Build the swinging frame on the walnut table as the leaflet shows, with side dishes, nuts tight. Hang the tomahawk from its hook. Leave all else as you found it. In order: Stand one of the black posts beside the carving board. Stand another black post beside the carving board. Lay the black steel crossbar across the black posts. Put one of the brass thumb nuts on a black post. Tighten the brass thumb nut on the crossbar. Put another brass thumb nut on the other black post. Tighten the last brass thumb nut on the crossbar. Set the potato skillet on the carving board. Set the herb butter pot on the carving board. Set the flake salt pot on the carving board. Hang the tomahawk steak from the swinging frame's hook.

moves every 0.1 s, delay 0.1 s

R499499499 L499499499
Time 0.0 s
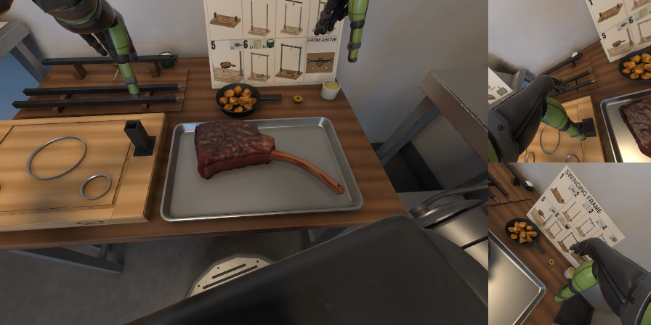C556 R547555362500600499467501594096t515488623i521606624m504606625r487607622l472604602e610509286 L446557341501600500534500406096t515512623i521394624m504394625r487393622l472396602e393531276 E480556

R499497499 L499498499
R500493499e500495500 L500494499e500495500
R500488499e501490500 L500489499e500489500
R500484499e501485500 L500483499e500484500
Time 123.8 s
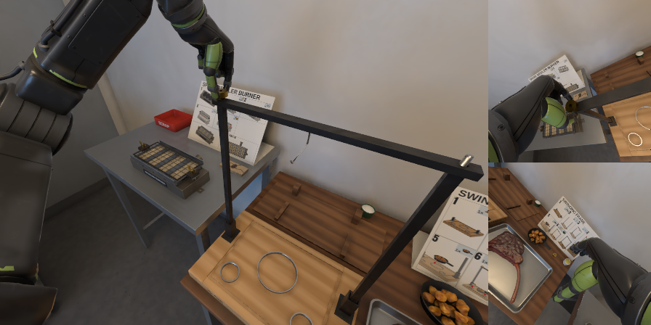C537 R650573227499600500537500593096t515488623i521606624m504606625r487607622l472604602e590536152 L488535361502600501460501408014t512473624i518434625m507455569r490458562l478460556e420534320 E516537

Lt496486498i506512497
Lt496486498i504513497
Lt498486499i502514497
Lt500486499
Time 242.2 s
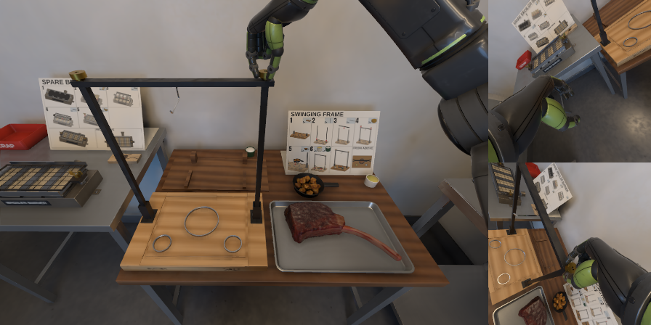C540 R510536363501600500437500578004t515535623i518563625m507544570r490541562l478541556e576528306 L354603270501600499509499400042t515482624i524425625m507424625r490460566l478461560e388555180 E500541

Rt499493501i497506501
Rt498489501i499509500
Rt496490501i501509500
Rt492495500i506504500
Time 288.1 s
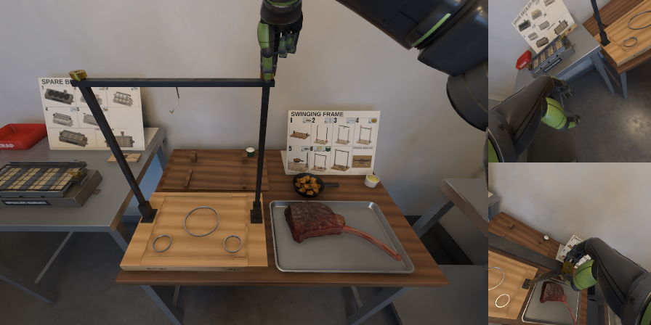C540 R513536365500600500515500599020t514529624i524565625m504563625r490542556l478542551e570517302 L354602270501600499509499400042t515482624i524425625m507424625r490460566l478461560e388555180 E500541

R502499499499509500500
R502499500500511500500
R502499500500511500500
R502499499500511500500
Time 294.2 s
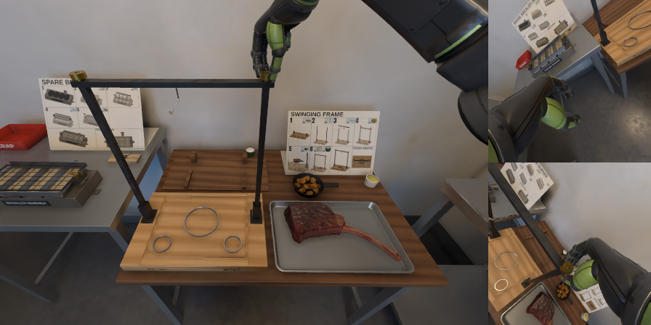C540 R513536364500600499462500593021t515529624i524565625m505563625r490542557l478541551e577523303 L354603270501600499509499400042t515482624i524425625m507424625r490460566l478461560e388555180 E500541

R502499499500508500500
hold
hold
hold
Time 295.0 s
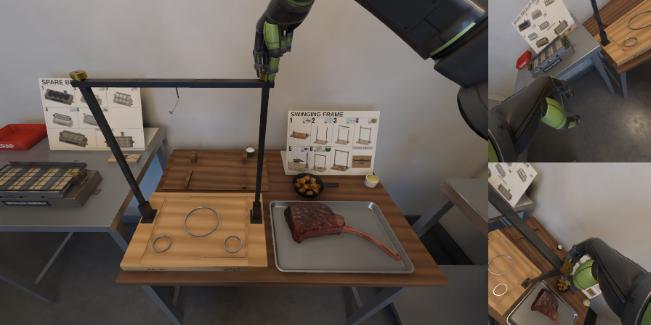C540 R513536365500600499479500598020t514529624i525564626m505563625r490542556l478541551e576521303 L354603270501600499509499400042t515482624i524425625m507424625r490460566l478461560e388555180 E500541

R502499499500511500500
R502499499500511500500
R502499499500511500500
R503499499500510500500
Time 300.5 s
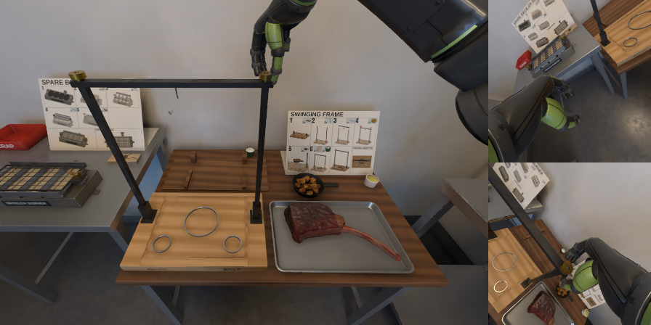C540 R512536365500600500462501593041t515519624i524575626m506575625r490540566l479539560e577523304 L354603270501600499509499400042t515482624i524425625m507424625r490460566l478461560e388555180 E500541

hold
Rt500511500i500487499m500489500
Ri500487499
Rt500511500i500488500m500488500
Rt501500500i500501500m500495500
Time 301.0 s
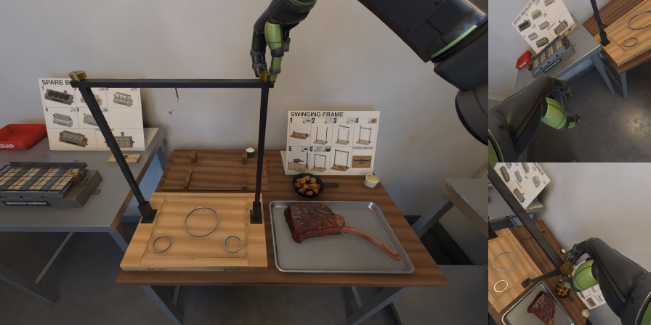C540 R512536365500600499462501593024t514526624i524565625m506565625r490540566l479539560e577523304 L354603270501600499509499400042t515482624i524425625m507424625r490460566l478461560e388555180 E500541

Rt501506498i499497499m500498499
Rt502521493i498491496m500493496r500500498l500500498
Rt503527491i498487496m499490495r500500497l501500497
hold
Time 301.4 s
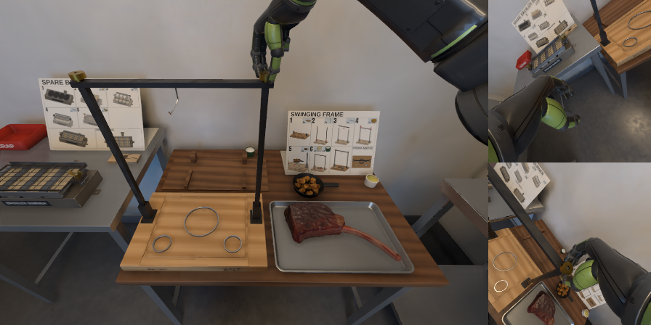C540 R512536364500600499462501593022t515528624i524565625m506564625r490540564l479539558e577523304 L354603270501600499509499400042t515482624i524425625m507424625r490460566l478461560e388555180 E500541

Ri498487496m499489495r500500497l501501497
Rt503524492r500500497
Rl500500498
Rr500500497l500500498
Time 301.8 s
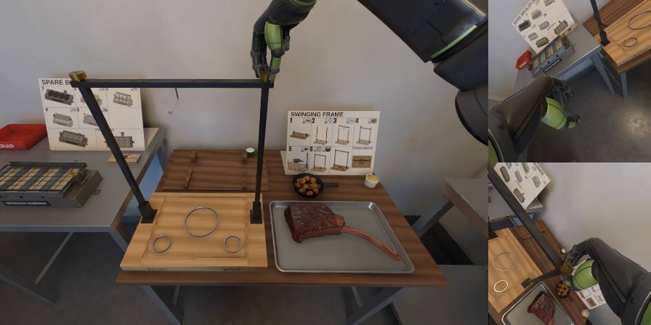C540 R512536365500600499462501593021t514528624i524564625m505564625r490540560l479540554e577523304 L354603270501600499509499400042t515482624i524425625m507424625r490460566l478461560e388555180 E500541

hold
R502499500500503500500r500501497l500501498
R502499500500507500500
R502499499500510500500t503526491i498486495m500488495l500501498
R502499499500510500500t504529489i497484495m500486494r499501499
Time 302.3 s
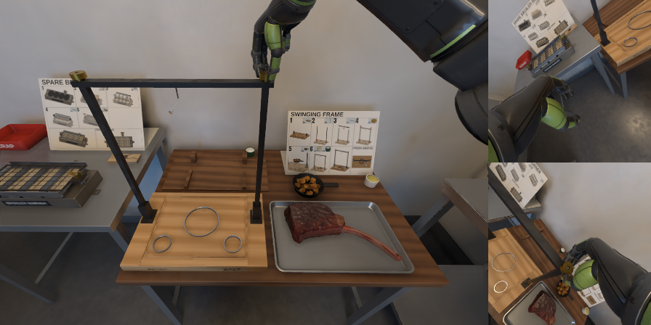C540 R512536365500600499468501595021t513528624i524564625m505564625r490541558l479541552e576523303 L354603270501600499509499400042t515482624i524425625m507424625r490460566l478461560e388555180 E500541

R502499499500511500500t506532487i497483494m500484493l500501499
R503499499500511500500t507534486i497483494r499501499l500501499
R503499499500511500500r500501499
R503499500500511500500t509534486m499483492e494493498
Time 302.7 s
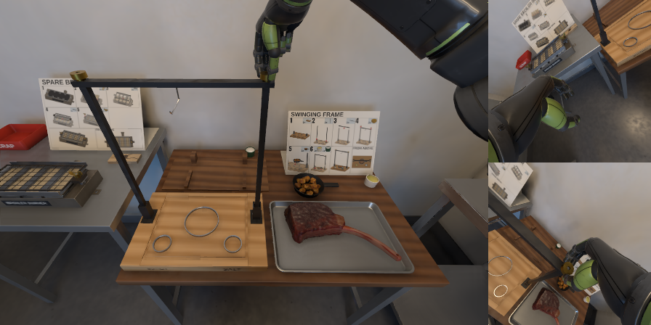C540 R512536365500600499485501599020t510528624i525563625m506565625r490542556l478542551e575521303 L354603270501600499509499400042t515482624i524425625m507424625r490460566l478461560e388555180 E500541

R503499500500509500500
R503499499t512534486r500501500
hold
hold
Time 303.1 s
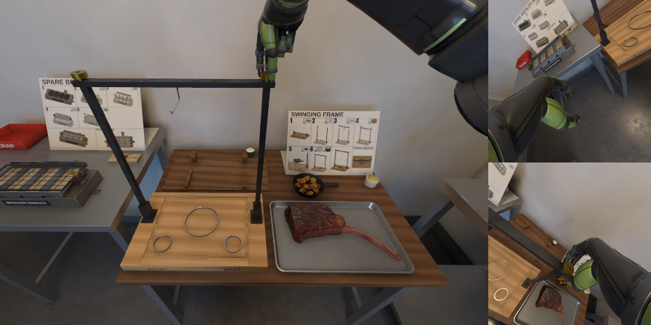C540 R512536365500600499492501600020t509528624i525563625m505564625r490543556l478542551e574520303 L354603270501600499509499400042t515482624i524425625m507424625r490460566l478461560e388555180 E500541

R503499500500505500500t513534485i496483494
R503499500500509500500
R503499499500507500500
Ri496480492m501486493
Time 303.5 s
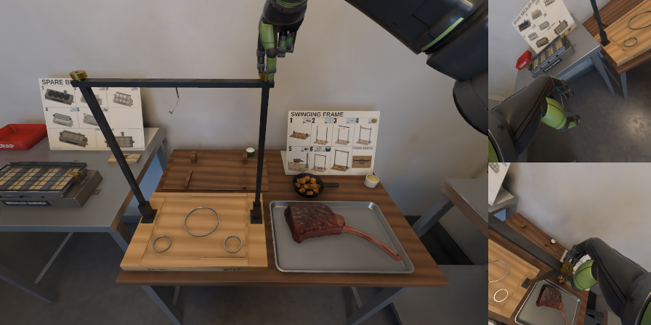C540 R513536365500600499500501600019t511529623i525564626m505562624r490543556l478542551e573519303 L354603270501600499509499400042t515482624i524425625m507424625r490460566l478461560e388555180 E500541

hold
hold
hold
R501499499500505500500
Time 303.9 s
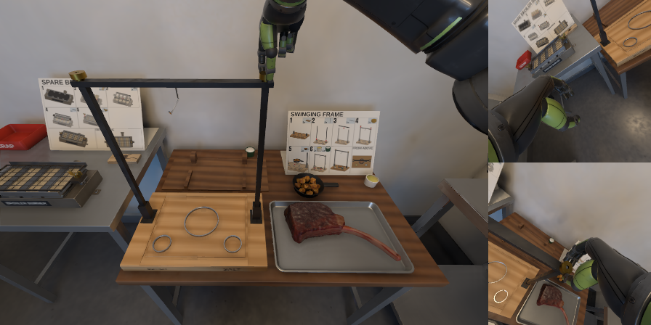C540 R513536365500600500500500600020t512529624i524564626m507562624r490543556l478542551e573519303 L354603270501600499509499400042t515482624i524425625m507424625r490460566l478461560e388555180 E500541

R501499499500509500500t511534486
hold
hold
R501499499500501500500t512534485
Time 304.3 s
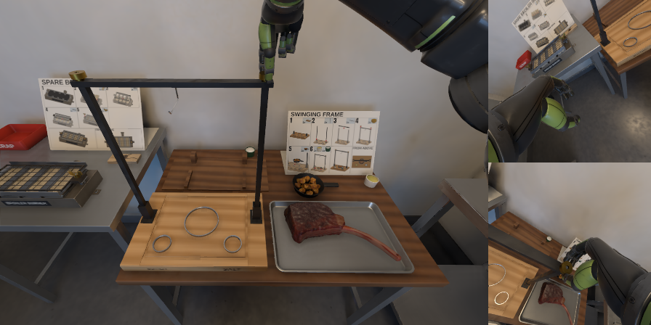C540 R513536365500600500508500600020t512529624i524564626m507562624r490543556l478542551e571518303 L354603270501600499509499400042t515482624i524425625m507424625r490460566l478461560e388555180 E500541

hold
R501499499500502500500
R501499499500505500500
R501499499500508500500
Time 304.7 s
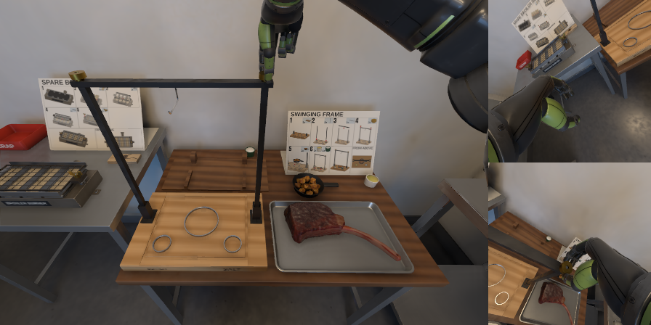C540 R513536365500600499511501599020t513529624i524564626m507562624r490543556l478542551e570518303 L354603270501600499509499400042t515482624i524425625m507424625r490460566l478461560e388555180 E500541

R501499499500506500500
R501499499500503500500t513534485m498486494
hold
hold
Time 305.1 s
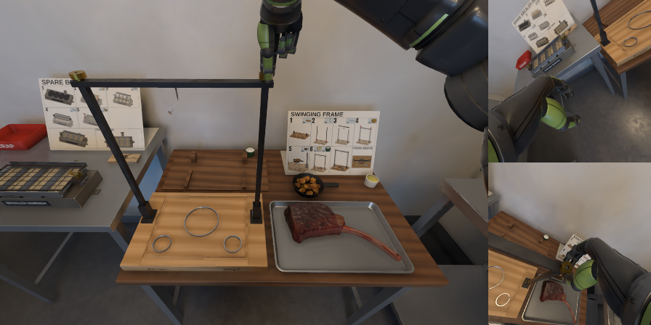C540 R513536365500600499516501599019t513529624i524564626m505561624r490543556l478542551e569517303 L354603270501600499509499400042t515482624i524425625m507424625r490460566l478461560e388555180 E500541

R502499500500505500500
R502499500500509500500i496479491m501488495
hold
R501499499500503500500
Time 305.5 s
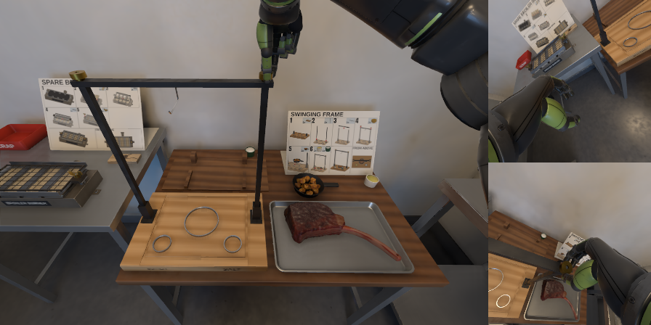C540 R513536365500600499523501597020t513529624i524565625m506561624r490543556l478542551e568517303 L354603270501600499509499400042t515482624i524425625m507424625r490460566l478461560e388555180 E500541

hold
hold
R501500499500505500500
R501500499500509500500
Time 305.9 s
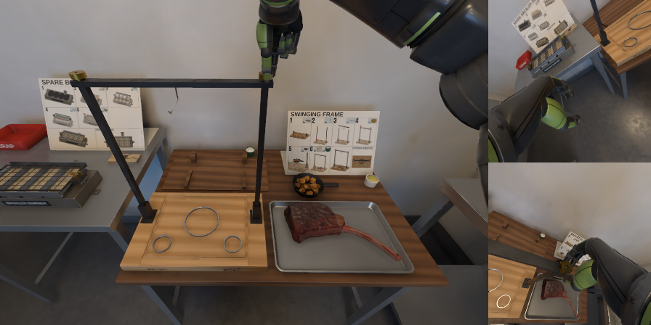C540 R513536365500600499526501597020t513529624i524565625m506561624r490543556l478542551e567517303 L354603270501600499509499400042t515482624i524425625m507424625r490460566l478461560e388555180 E500541

R501499499500507500500
hold
Rt514535485
hold
Rt511526490i497483494m499491496
Rt504509498i499494499m500497499
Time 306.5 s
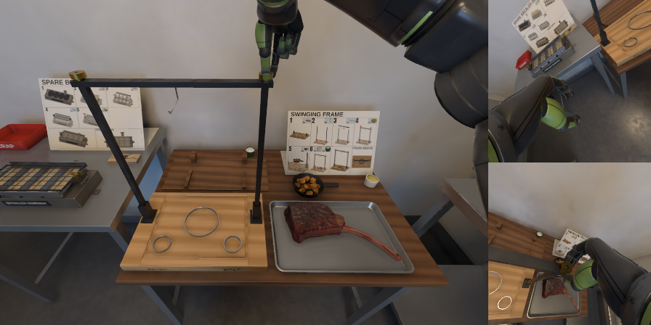C540 R513536365500600499531501595021t513528624i524565625m506562624r490543556l478542551e566516303 L354603270501600499509499400042t515482624i524425625m507424625r490460566l478461560e388555180 E500541

Rt500499500i500501500m500501500
Rt500497500i500503500m500503500
Rt501496500i500505500m500505500
Rt502490500i500512500m500513500r500498503l500498504
Rt502491500i500509499m500511500r500497504l500499503
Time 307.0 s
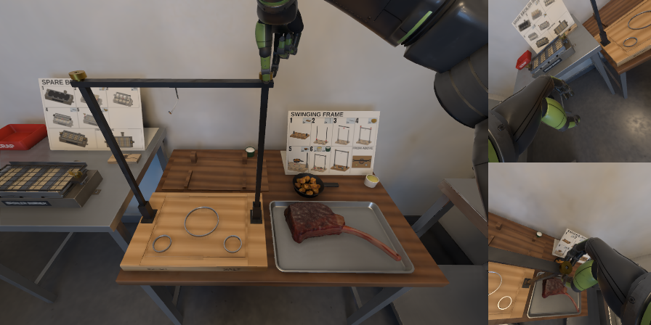C540 R513536365500600499532501595038t514520624i524574626m506571625r490542558l478541553e566516303 L354603270501600499509499400042t515482624i524425625m507424625r490460566l478461560e388555180 E500541

Rt502495500i500504499m500507500r500498507l501498506
Ri500499500m500502501l500500503
Rr500500504l500500503
Rr500500502l500500502
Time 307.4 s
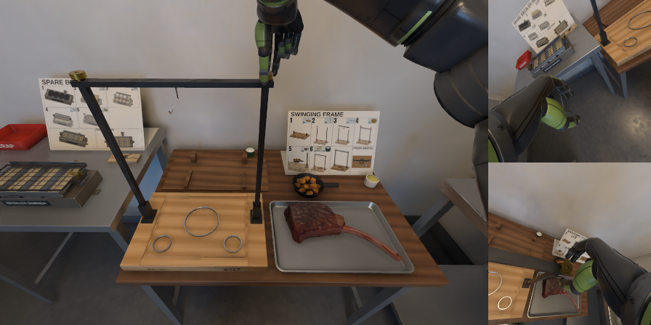C540 R513536365500600499532501595043t515518624i524575625m506576625r490540564l478540557e566516303 L354603270501600499509499400042t515482624i524425625m507424625r490460566l478461560e388555180 E500541

Rt500501500r500500502
Rr500500502
Rl501500501
hold
Rl500499501
Rl500499501
Rt498490500i497494500m498493500r500498494l502497500
Rt497485502i498493501m497493502l502497500
Rt496480500i499485496m498486495r500498494l502497501
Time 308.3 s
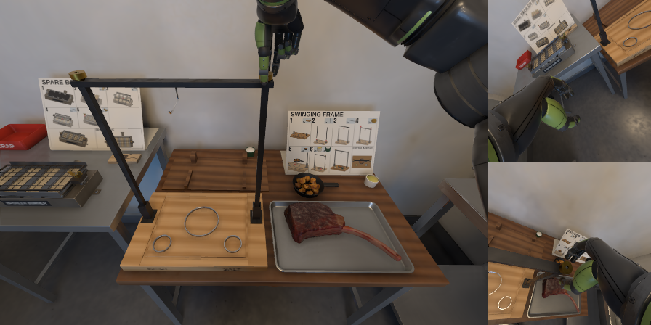C540 R513536365500600499532501595044t514513624i522572626m505572626r490539563l479538559e566516303 L354603270501600499509499400042t515482624i524425625m507424625r490460566l478461560e388555180 E500541

Rt497480498i500485496m500486494l501498502
Rt497480495i499486495m501486494l501498503
R502498499t498483495i499486494m501489495l501498503
Rt498488496i499487494m501489495l502499503
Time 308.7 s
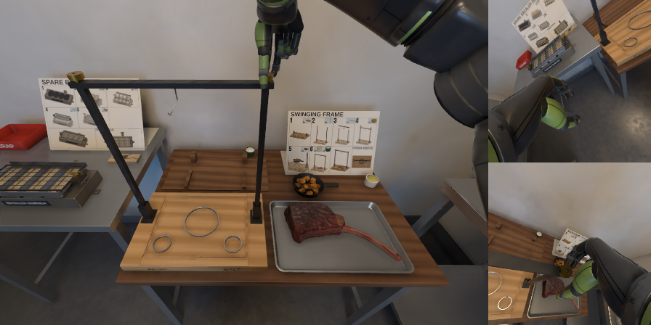C541 R513536365500600499532501595054t510488622i522558622m504556620r490538560l480534562e566516303 L354603270501600499509499400042t515482624i524425625m507424625r490460566l478461560e388555180 E500541

R501498498i499487494m500489494
Ri498487493m500489493l501500501
Ri498487492m501489492
Ri498488493m501489492
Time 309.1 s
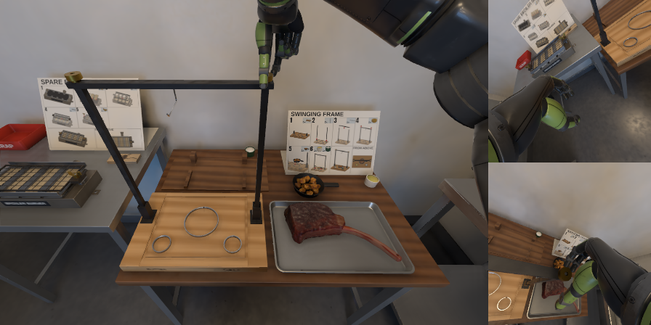C541 R513536365500600499532501595055t509479619i521551619m505548617r490538560l481533564e566516302 L354603270501600499509499400042t515482624i524425625m507424625r490460566l478461560e388555179 E500541

Ri499488492m501489491
Ri499488492m501489491
R500493492i498488492m501489491
R509480489i499488493m501489491
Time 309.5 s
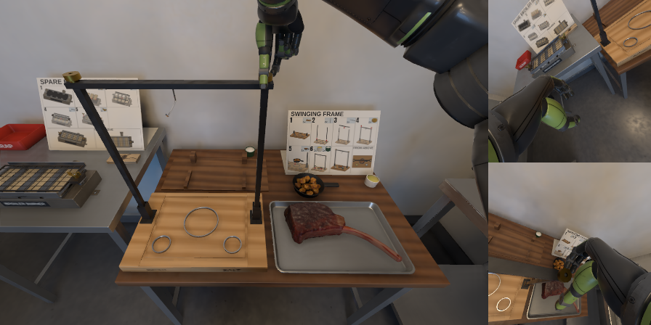C541 R513537365500600499532501595053t509479619i521548617m505545615r490538560l481533564e566516301 L354603269501600499509499400042t515482624i524425625m507424625r490460566l478461560e388555178 E500541

R520470486501499501500m500489491e512486489
R533482484500500502500m500496496
R543506489i500497499m500504504
R543526496498500501500i500502502m500507507
